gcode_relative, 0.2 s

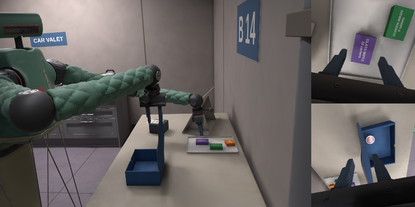R 750 -133 1137, 0 14 -99, -100 -3 0, 38. L 960 366 884, 14 -1 -99, -4 -100 0, 67. Base. Camera 937 -1211 1497, -16 95 -25, 99 15 -7

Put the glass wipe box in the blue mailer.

T1 G91 G1 X-0.3 Y-0.1 Z0.2
T2 G91 G1 X0.7 Y-1.9 Z-30.4
